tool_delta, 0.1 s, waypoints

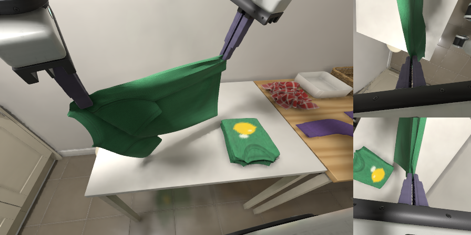R 148 181 429, -15 96 23, -51 -27 81, 3. L -186 181 218, -15 96 23, 51 28 -82, 4. Base. Head -12 47. Camera 535, 0 73 68, 100 0 0

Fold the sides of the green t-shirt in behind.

R498505503502499500497 L501495503498500500496 B500500500 E500500
